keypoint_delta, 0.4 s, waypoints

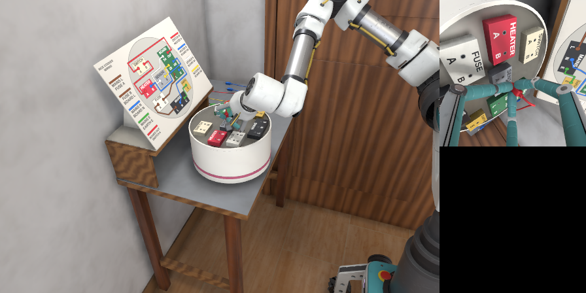R -15 612 936, -32 67 68, -32 -75 58, 5, tips 0 -7 197, 9 4 198, -10 4 198. Base. Camera 1553, -4 61 79, 100 7 0

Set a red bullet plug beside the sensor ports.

R500510500502506497499499503t500501500i476496490m524497490 B500500500
